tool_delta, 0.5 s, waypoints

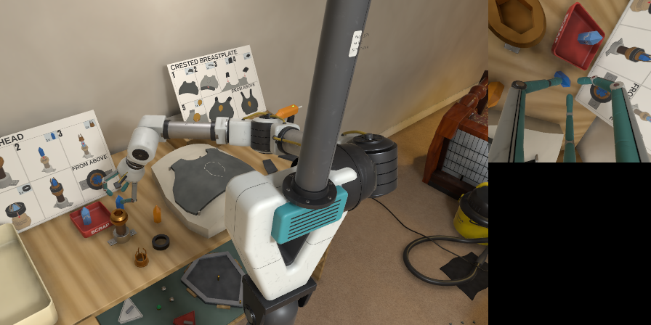R -359 924 1017, -40 88 24, -57 -45 69, 37, tips 0 -25 199, 22 13 199, -22 13 200. Camera 1800, 4 60 80, 100 -7 0

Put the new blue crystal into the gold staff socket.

R495484531500500500488t500507500i496498500m506496500
